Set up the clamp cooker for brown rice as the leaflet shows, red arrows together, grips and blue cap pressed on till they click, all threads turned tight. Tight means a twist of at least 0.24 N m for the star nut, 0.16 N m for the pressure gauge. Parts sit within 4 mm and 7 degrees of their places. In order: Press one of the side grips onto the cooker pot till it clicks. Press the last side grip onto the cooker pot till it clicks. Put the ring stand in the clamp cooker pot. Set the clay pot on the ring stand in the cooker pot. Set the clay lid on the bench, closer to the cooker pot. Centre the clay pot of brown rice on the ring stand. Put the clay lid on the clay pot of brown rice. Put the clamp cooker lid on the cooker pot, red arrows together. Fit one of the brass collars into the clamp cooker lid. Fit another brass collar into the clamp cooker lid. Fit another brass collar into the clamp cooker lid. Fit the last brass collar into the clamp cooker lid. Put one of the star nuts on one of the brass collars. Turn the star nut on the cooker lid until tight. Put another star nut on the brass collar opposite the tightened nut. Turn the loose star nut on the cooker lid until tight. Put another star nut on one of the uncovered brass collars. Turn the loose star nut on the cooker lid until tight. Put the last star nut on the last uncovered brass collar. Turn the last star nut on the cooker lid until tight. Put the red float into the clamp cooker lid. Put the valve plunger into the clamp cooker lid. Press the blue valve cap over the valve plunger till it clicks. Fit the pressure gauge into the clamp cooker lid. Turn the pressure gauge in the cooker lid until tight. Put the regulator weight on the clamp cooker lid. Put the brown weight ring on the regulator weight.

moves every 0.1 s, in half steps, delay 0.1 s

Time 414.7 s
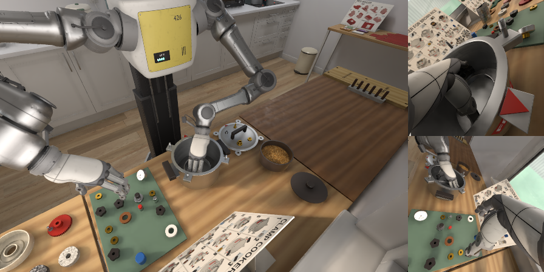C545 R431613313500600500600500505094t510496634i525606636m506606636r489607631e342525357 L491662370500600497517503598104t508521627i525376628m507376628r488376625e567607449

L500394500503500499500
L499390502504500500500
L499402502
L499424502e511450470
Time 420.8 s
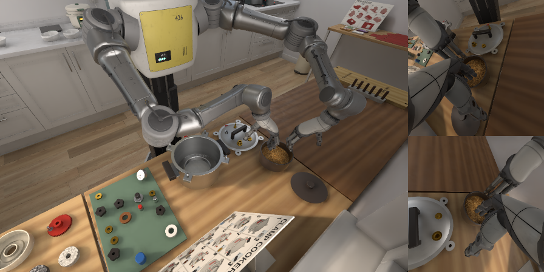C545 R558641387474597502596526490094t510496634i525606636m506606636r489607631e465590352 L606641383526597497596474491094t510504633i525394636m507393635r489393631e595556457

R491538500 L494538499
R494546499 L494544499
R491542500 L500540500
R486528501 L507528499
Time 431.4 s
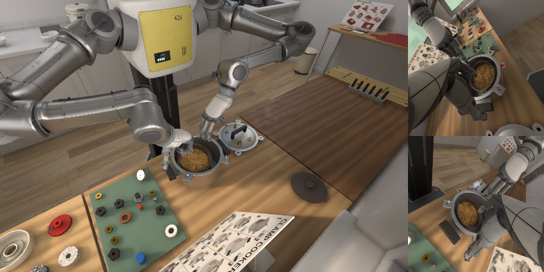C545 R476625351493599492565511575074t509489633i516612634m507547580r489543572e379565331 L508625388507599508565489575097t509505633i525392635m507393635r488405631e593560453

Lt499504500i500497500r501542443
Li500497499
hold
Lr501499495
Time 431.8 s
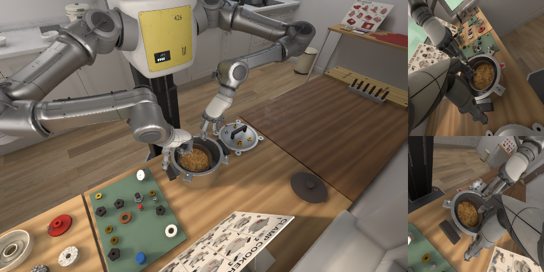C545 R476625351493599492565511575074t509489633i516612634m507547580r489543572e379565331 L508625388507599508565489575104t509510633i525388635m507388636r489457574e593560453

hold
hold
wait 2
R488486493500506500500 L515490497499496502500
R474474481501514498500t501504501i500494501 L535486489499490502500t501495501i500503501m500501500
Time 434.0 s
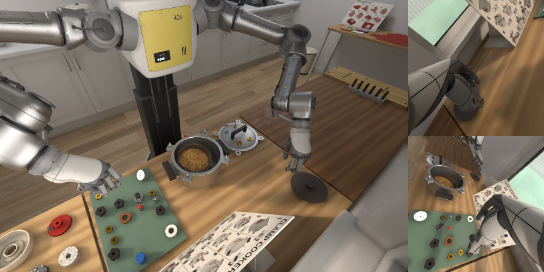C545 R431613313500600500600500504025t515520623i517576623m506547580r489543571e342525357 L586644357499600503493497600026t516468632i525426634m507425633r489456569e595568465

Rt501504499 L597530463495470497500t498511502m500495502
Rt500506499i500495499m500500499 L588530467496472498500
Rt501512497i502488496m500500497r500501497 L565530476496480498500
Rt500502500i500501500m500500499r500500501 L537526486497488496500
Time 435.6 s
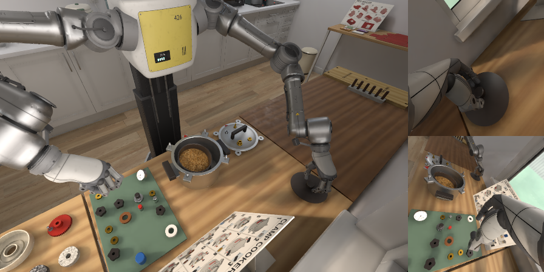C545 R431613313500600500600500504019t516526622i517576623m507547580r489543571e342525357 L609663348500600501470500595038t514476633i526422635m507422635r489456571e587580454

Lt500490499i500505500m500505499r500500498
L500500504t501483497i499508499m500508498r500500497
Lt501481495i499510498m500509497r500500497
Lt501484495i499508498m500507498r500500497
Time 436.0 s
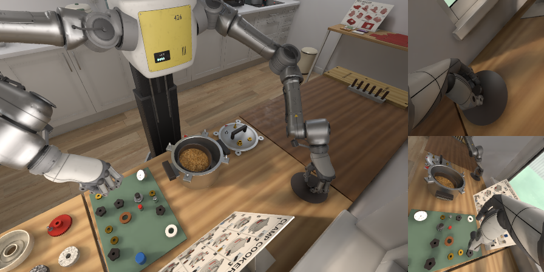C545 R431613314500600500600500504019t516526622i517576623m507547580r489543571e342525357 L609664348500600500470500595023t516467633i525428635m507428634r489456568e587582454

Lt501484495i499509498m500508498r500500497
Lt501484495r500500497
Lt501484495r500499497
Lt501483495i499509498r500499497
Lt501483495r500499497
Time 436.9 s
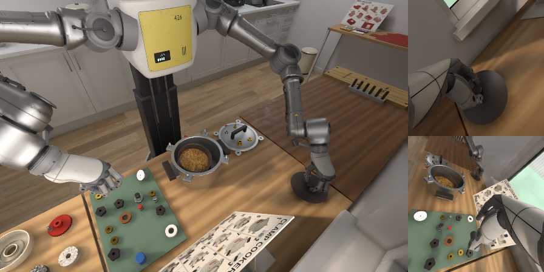C545 R431613313500600500600500504019t516526622i517576623m507547580r489543571e342525357 L608661348500600500470500595023t516467633i526429635m507428634r489454561e589579456

L420436519500512500500t501484495
L404440519500512500500t501484495m500508497e517474523
L398446521500514500500t501484495e514476516
L397448520501514503500t501484495e510478510
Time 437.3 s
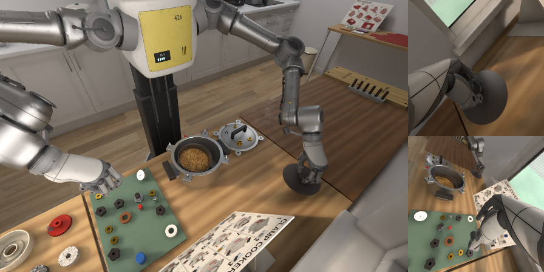C545 R431613314500600500600500504019t516526622i517576623m507547580r489543571e342525357 L594650351501600500476501597022t516467633i526429635m506429635r489454560e592576462

L397448520501514503500t501484495
L398446521502514501500t501484495
L398446521502516501500t501484495
L397446520501516503500t501484495
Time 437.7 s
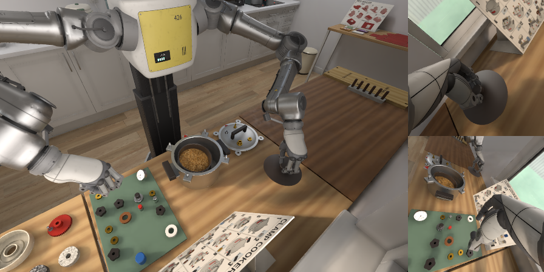C545 R431613313500600500600500504019t516526622i517576623m507547580r489543571e342525357 L570638355501600500487500599022t516467633i526429635m506429635r489454560e594571464

L397448520501514503500t501484495
L397448520502514501500t501484495e497482476
L394454521500514500500t501484495e495482470
L391460521499516502500t501484495
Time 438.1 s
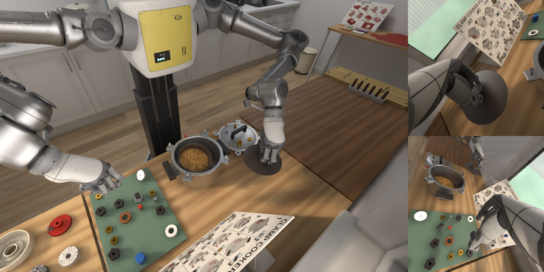C545 R431613313500600500600500504019t516526622i517576623m507547580r489543571e342525357 L549628359501600500497500600022t516467633i526429635m506429635r489454560e594568461

L389472522501516503500t501484495
L387482521502514501500t501484495
L387492521502514501500t501484495
L387496521500514500500t501484495
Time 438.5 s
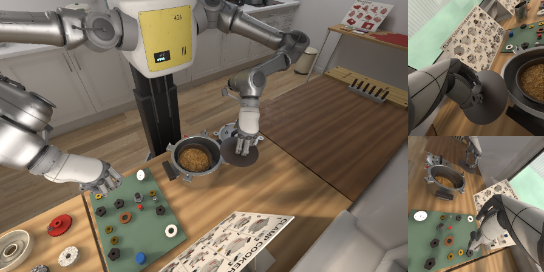C545 R431613313500600500600500504019t516526622i517576623m507547580r489543571e342525357 L526623363500600500507500600022t516467633i526429635m506429635r489454560e589571452

L389500522500514500500t501484495
L388506524500514500500t501484495e459526442
L397524522502514501500t500484495e458534451
L414546518501512503500t500484495e456546463
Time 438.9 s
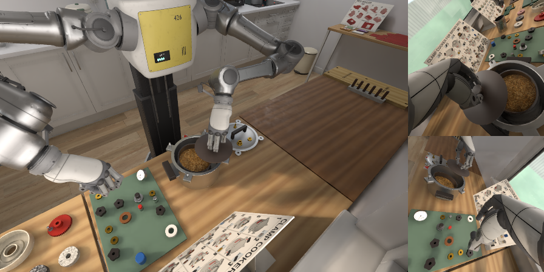C545 R431613313500600500600500504019t516526622i517576623m507547580r489543571e342525357 L503625367501600500517500599022t516467633i526429635m506429635r489454560e581577440

L443558513499510502500t500484495
L473554508t500484495
L494538506t500484495
Lt500484495
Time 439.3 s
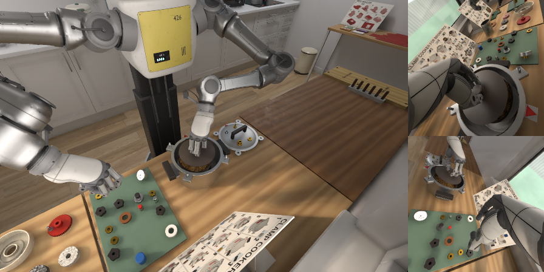C545 R431613313500600500600500504019t516526622i517576623m507547580r489543571e342525357 L493635369500600500522500597022t516467633i526429635m506429635r489454560e576585439

L501502503t500484495
Lt500484495
Lt500484495
L499500502t500484495
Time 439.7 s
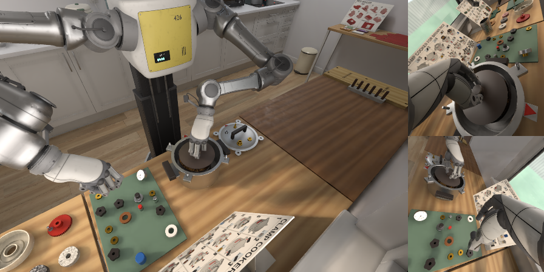C545 R431613313500600500600500504019t516526622i517576623m507547580r489543571e342525357 L493638369500600500522500597022t516467633i526429635m506429635r489454560e576587440

L500508500t500484495
L500514500t500484495
L499520502t500484495
L498522504t500484495m500508496
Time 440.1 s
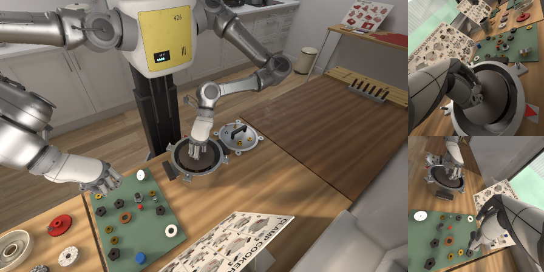C545 R431613313500600500600500504019t516526622i517576623m507547580r489543571e342525357 L493640369500600500522500597022t516467633i526429635m506429635r489454560e575589440

L501522503t500484495
L501516503t500484495
Lt500483495m500507497
Lt500483495
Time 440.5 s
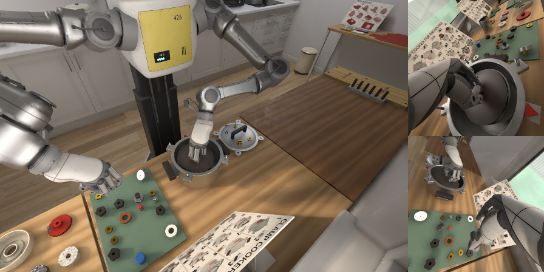C545 R431613314500600500600500504019t516526622i517576623m507547580r489543571e342525357 L493642369499600499522501597022t516468633i526429635m506430634r489454560e574591441

Lt500483495
Lt500483495
L500510504t500483495
L503506504t500483495
L503504504t500483495
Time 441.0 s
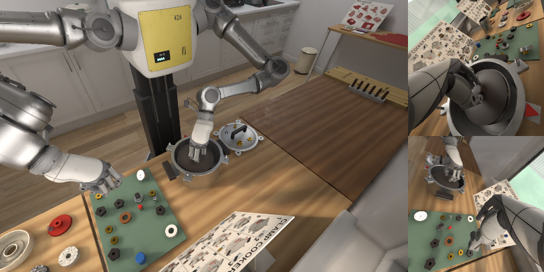C545 R431613314500600500600500504019t516526622i517576623m507547580r489543571e342525357 L493642369499600499522501597022t516468633i526429635m506430634r489454560e575591441

L502504505t500483495
L501504507t500483495
L500504509t500483495
L496504507t500483495
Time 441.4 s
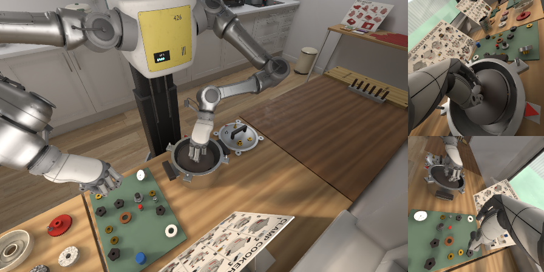C545 R431613313500600500600500504019t516526622i517576623m507547580r489543571e342525357 L493642369499600499522501597022t516467633i526429635m506429634r489454560e575591442

L495504504t500484495e497494489
L496504503t500484495
L497504501t500484495
L500504500t500483495
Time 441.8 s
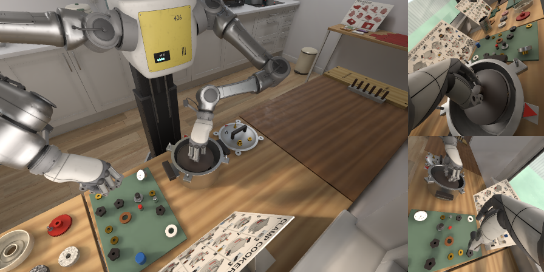C545 R431613314500600500600500504019t516526622i517576623m507547580r489543571e342525357 L492642369499600499522501597022t516468633i526429635m506430634r489454560e574590440

L503504499t500483495
L503504499t500482495
L504504502t500482495
Lt500483495
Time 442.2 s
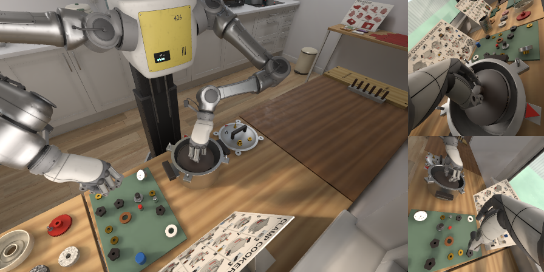C545 R431613314500600500600500504019t516526622i517576623m507547580r489543571e342525357 L493642368499600499522501597022t515468633i526430635m506430634r489454560e575590440

L500504504t501482494
L499506506t500482494
L499510506t500482494
L500512504t500482495
Lt500483495
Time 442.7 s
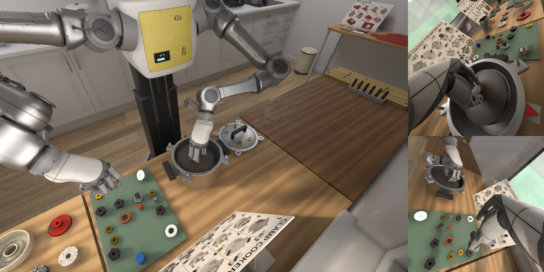C545 R431613314500600500600500504019t516526622i517576623m507547580r489543571e342525357 L493642368499600499522501597022t516468633i526430635m506430634r489454560e575590441

Lt500483495
Lt500483495
Lt500483495
L499506506t500483495
L499498506t500483495
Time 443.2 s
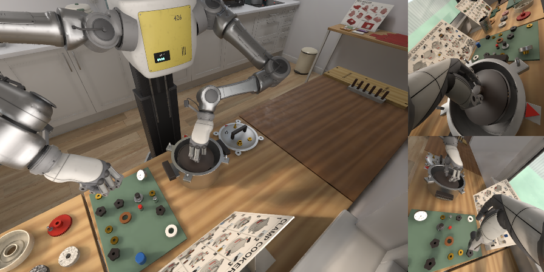C545 R431613314500600500600500504019t516526622i517576623m507547580r489543571e342525357 L493642369499600499522501597022t516468633i526430635m506430634r489454560e575590441

L499488506t500482495i498508498
L499478506t500483495
L500478504t500483495
L500486504t500483495
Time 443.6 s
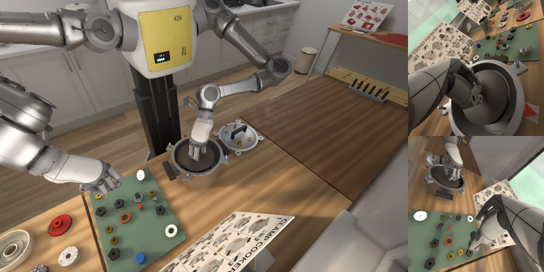C545 R431613313500600500600500504019t516526622i517576623m507547580r489543571e342525357 L492640369500600500522500597022t516468633i525429635m506429634r489454560e575588440

Lt500483495
Lt500483495
Lt500483495
Lt500483495
L501500503t500483495
L501508503t500483495
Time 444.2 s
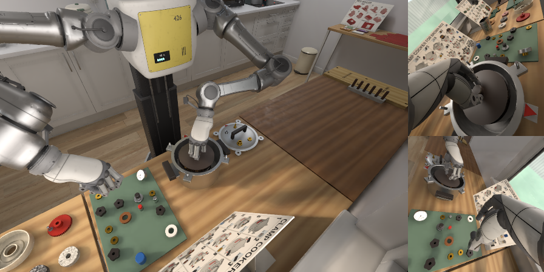C545 R431613313500600500600500504019t516526622i517576623m507547580r489543571e342525357 L493639369500600500522500597022t516468633i525429635m506429634r489454560e575588440

L502516501t500483495
L500520500t500483495
L499520502t500483495
L501514503t500483495
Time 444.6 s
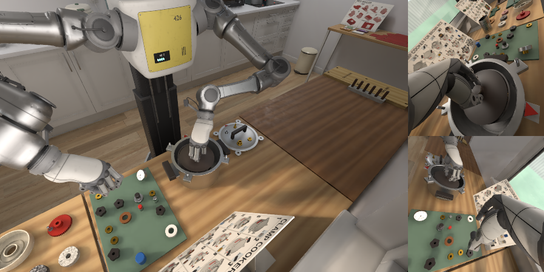C545 R431613314500600500600500504019t516526622i517576623m507547580r489543571e342525357 L493642369500600500522500597022t516468633i525429635m506429634r489454560e574590441

Lt500483495
Lt500483495
Lt500483495
L500512504t501483495i499508498m500507498
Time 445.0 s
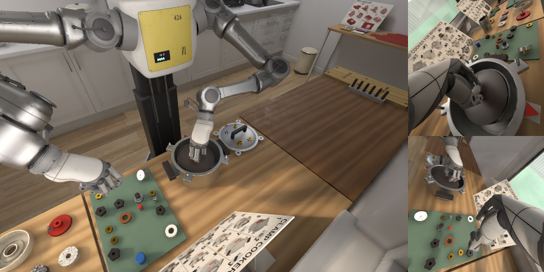C545 R431613314500600500600500504019t516526622i517576623m507547580r489543571e342525357 L493643369500600500522501597022t516468633i525429635m506429634r489454560e575590441

L501508503t501483495
L504504502t501483495
L504504505t501483495
L502504508t501483495
L500504509t501483494
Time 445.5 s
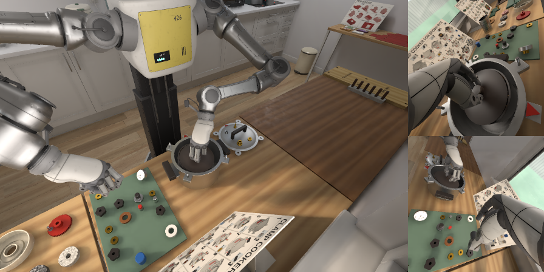C545 R431613313500600500600500504019t516526622i517576623m507547580r489543571e342525357 L493642369499600500523500597022t516468633i525429635m506429634r489454560e575590441

L498504508t501483495
L494504506t501484495i499509498m500508497
L494504503t501484495
L495504502t501484495
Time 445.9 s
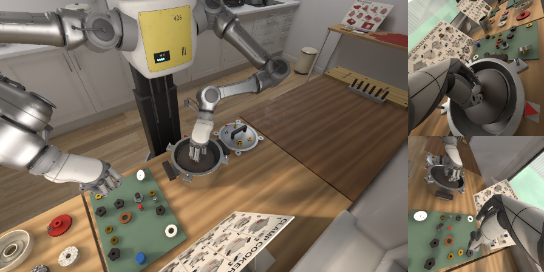C545 R431613313500600500600500504019t516526622i517576623m507547580r489543571e342525357 L493642369500600499522501597022t516467633i525429635m506429635r489454560e575591441

L496504498t501484495
L499504497t501483495
L502504496t501482495
L504504500t501482495i499507498m500506498e501492498
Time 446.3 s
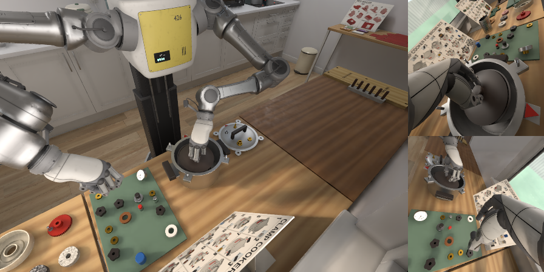C545 R431613314500600500600500504019t516526622i517576623m507547580r489543571e342525357 L493642368500600500522500598022t515469633i525430635m506430634r489454560e574590441

L504504505t502482495
L502504505t502481494
L497504505t502482494m500506497
L497508505t502482494
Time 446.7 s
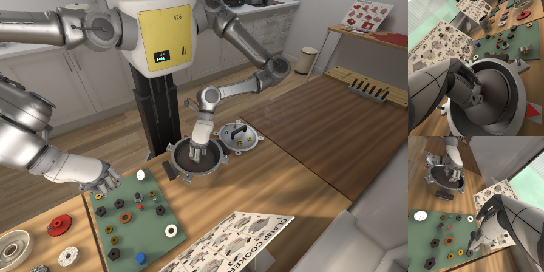C545 R431613314500600500600500504019t516526622i517576623m507547580r489543571e342525357 L493642368500600499522501597022t516468633i526430635m506430634r489454560e575589441

L497512505t502482494
Lt502482495
Lt502483495
Lt502483495
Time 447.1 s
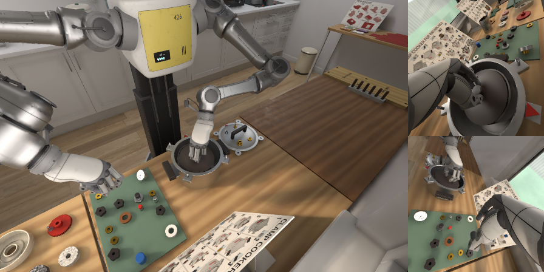C545 R431613314500600500600500504019t516526622i517576623m507547580r489543571e342525357 L493643368500600499522501597022t516468633i525429635m506430634r489454560e574590441

Lt502483495
Lt502482495
L499502506t502482495
L499492506t502482495
L497484505t502483495
L498476504t502483495i499509497m500508497
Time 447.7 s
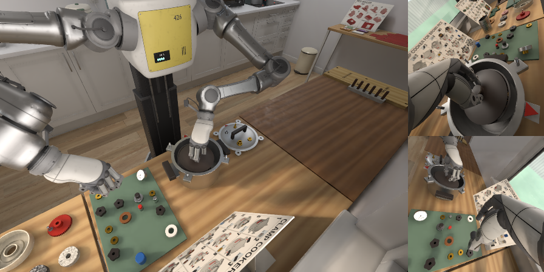C545 R431613313500600500600500504019t516526622i517576623m507547580r489543571e342525357 L493641369500600500522500597022t516467633i526429635m506429634r489454560e575589440

L500482504t502484495
L500490504t502484495
Lt502483495i498509498
Lt502483495
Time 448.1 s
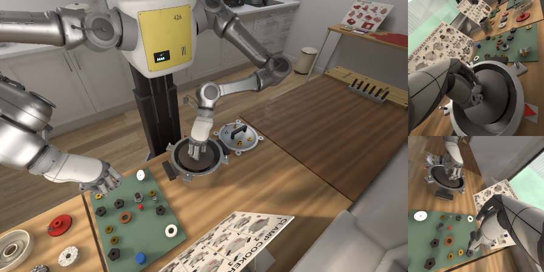C545 R431613314500600500600500504019t516526622i517576623m507547580r489543571e342525357 L492639369500600500522500597022t516467633i526429635m507429634r489454560e575588440

L501500503t502483495
L502508501t502483495
L502516501t502483495
L502520501t502483495
